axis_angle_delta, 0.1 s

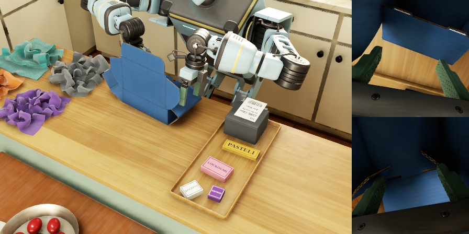R 474 -78 71, 8 13 -99, 100 -2 8, 80. L 486 169 111, 18 -3 -98, -98 -7 -18, 84. Base. Camera 1413 816 987, -60 -46 -65, -60 80 -1

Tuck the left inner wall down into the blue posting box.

right position: 0.0 -0.2 -1.1; rotation: -0.27 0.95 0.12 6.1; gripper: 8.0
left position: -2.0 -2.9 2.1; rotation: -0.51 0.78 -0.35 4.5
base: 0.0 0.0 0.0
